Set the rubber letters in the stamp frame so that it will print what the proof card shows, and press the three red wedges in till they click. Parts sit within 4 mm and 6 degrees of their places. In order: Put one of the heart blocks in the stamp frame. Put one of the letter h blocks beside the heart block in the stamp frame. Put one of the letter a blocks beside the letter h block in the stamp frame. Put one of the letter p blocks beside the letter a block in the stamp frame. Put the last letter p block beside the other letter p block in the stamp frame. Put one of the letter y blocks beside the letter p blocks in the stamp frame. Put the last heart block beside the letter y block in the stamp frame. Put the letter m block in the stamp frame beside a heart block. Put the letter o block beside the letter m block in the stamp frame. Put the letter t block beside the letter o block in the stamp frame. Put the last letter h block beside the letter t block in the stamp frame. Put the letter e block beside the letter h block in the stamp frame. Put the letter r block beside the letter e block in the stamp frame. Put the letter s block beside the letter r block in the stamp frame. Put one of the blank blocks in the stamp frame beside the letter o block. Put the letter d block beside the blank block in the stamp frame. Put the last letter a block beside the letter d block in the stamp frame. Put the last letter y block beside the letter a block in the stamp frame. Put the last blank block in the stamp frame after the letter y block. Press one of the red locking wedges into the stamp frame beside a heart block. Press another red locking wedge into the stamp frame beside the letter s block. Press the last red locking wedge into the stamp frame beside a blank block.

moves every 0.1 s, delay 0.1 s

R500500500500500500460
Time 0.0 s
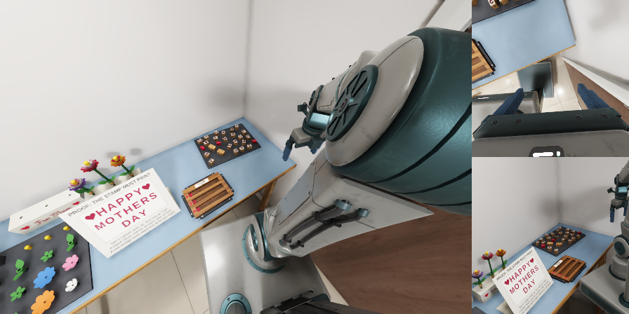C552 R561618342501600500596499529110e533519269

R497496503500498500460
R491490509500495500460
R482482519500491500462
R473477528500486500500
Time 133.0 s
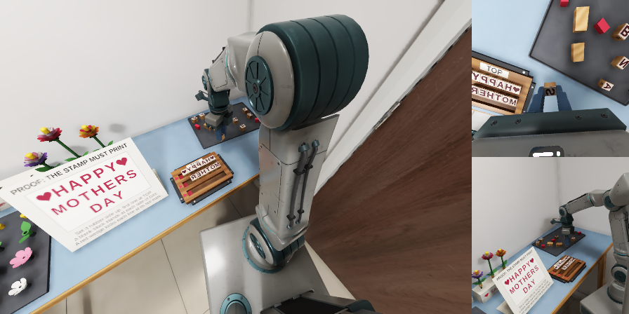C552 R484616362500600500563500578023e518520289

R477499463499546500500
R478499464500546500500
R478500464500547499500
R477500463499547500500
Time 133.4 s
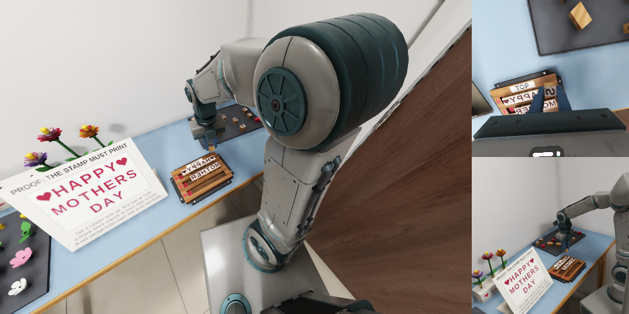C552 R475616347500600501597500525023e520519282

R477500463499547500500
R477500463499546500500
R477500464500546500500
R478500465500546500500
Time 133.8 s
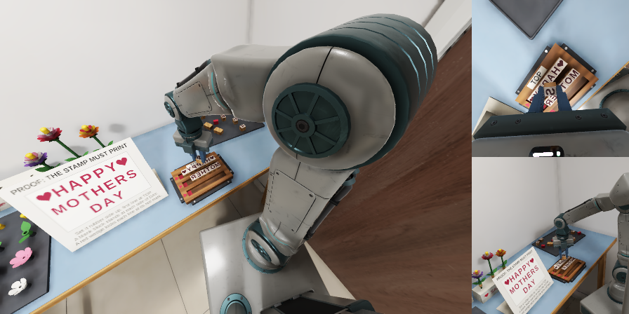C552 R465616332500600500592500462023e522519277

R479500466500543500500
R483502472499535500500
R487504480499526500500
R493509489499516500500
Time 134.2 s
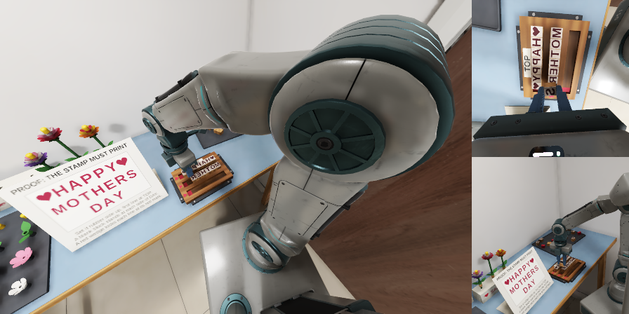C552 R458617321500600500562500422023e522519276

R497513494500508500500
R499514498
R500512500
R500509501
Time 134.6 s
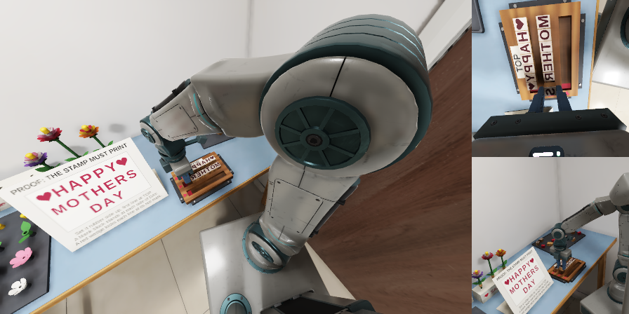C552 R457622319500600500557500418023e520519277

R500505501
R500502500
hold
hold
hold
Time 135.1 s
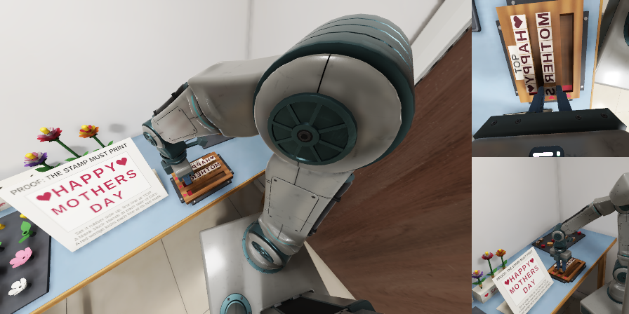C552 R457624319500600500557500418023e519519278

R500503500
R500505500
R501508500
R501509500
R501508501
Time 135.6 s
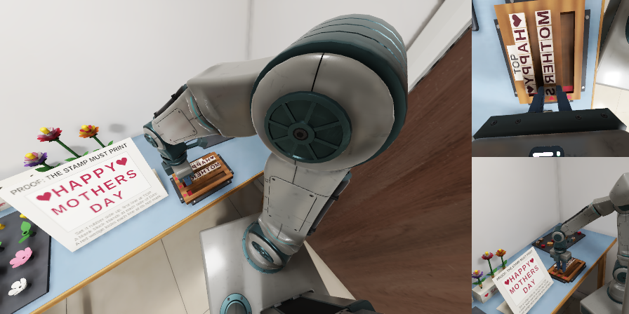C552 R457626319500600500557500418023e518519279

R501506501
R502503501
R501502500
hold
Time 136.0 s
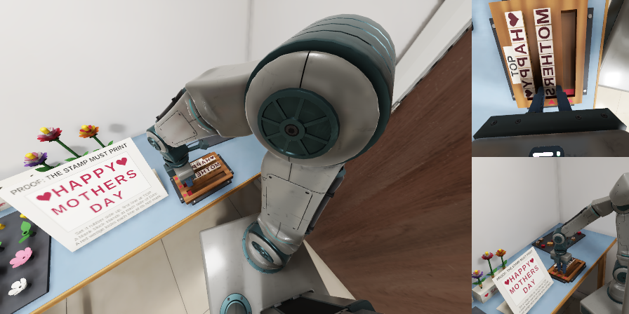C552 R458628320500600500557500418023e518519279

hold
R500501500500500500510
R500501500500500500509
hold
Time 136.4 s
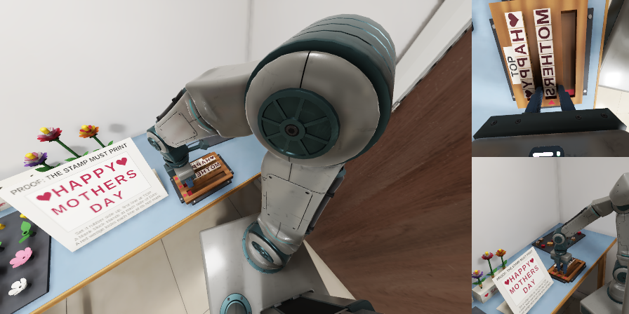C552 R458628320500600500557500418032e518519279

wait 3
R500493500
R500486500
R500479500
R500477501500499500500
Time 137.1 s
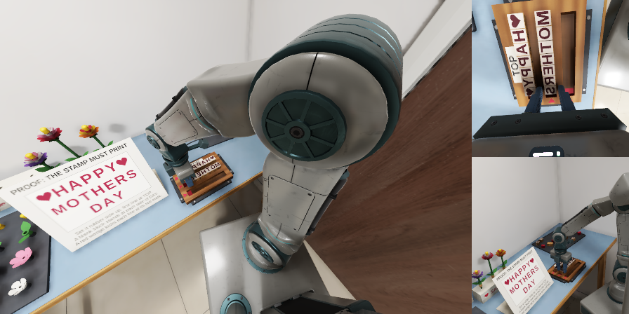C552 R458625320500600500557500418032e520519278

R502481506500495500500
R505488514500488500500
R509495526500479500500
R511498537500470500500
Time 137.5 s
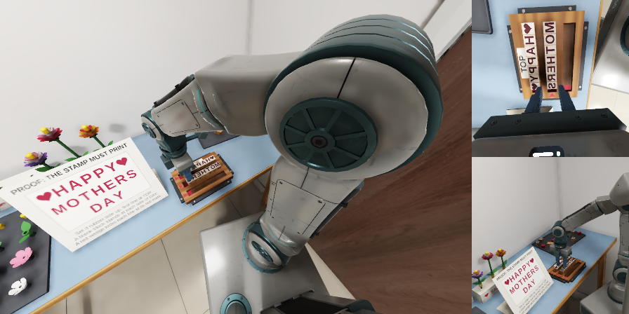C552 R459618323500600500566500425032e521519277

R514500546500463500500
R516501550500458500500
R517500552500456501500
R517500553500455501500
